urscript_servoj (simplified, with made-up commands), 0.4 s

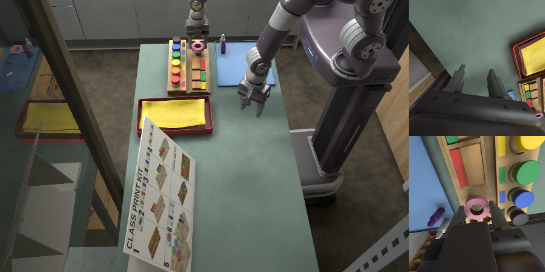R joints 9 55 28 65 1 32 -95, 523 -257 64, 0 1 -100, 100 -7 0, 55. L joints 6 13 45 101 0 22 -135, 379 222 170, -1 0 -100, 78 -63 -1, 50. Torso joints 798. Base. Camera 620 1000 1120, -6 -58 -81, -99 10 0
right: servoj([0.1515, 0.9519, 0.4934, 1.1334, 0.0165, 0.5582, -1.6637])
right: rq_move(105)
left: servoj([0.1021, 0.2211, 0.7772, 1.7612, -0.0060, 0.3891, -2.3512])
left: rq_move(118)
set_torso([0.798])
set_base([0.000, 0.000, 0.0000])

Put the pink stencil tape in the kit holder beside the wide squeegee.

right: servoj([0.1516, 0.9761, 0.4943, 1.1193, 0.0167, 0.5469, -1.6641])
right: rq_move(117)
